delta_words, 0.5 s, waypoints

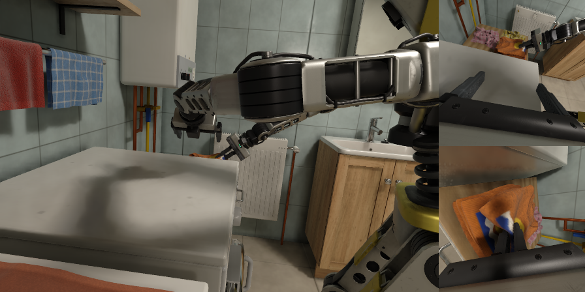R 25 302 1121, -77 64 8, -63 -77 6, 9. L -50 153 811, 8 58 81, 99 0 -10, 110. Base. Camera 1120, 2 22 98, 100 -8 0

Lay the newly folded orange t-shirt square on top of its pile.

R right 11 down 15 tipright 1 close 5 L right 0 B500500500
